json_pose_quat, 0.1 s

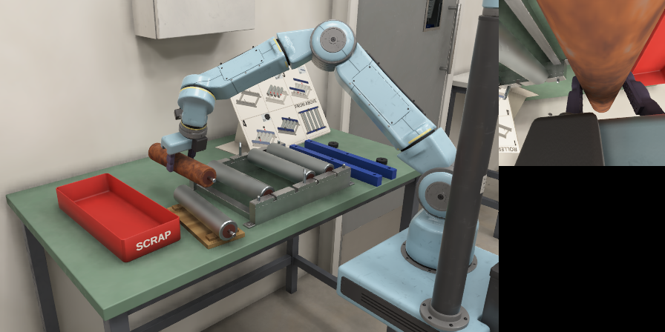R 586 335 131, 31 -1 -95, -2 100 -2, 49. Base. Camera -399 951 589, 71 -59 -38, -64 -77 -1
{"arm": {"position": [0.586, 0.335, 0.131], "rotation": [0.159, -0.010, 0.987, -0.006], "gripper": 0.049}, "base": [0.000, 0.000, 0.000]}

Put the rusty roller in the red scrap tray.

{"arm": {"position": [0.596, 0.387, 0.133], "rotation": [0.162, -0.018, 0.987, -0.002], "gripper": 0.040}}
